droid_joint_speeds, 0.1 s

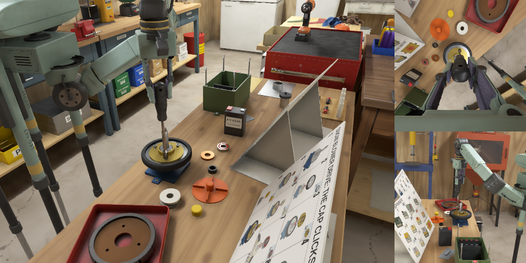R joints -30 116 59 92 59 115 -17, 617 -173 281, -1 -2 -100, -87 -50 2, 31. Torso joints 610. Base. Camera 856 -794 570, -20 83 -53, 98 22 -2

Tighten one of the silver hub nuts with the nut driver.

[0.03, 0.02, 0.02, 0.00, -0.02, 0.03, 2.19, 0.82, 0.003, 0.000, 0.000, 0.00]
